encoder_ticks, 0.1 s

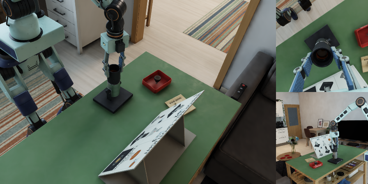R joints 4 26 21 106 -11 51 40, 485 107 949, -1 0 -100, 30 95 0, 57. Torso joints 340. Base. Camera 1016 -513 1670, -37 58 -72, 79 61 9
2091,2342,2286,3250,1921,2628,2500,57,340,0,0,2048

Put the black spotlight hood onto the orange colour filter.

2046,2339,2233,3251,1944,2620,2790,47,339,0,0,2048
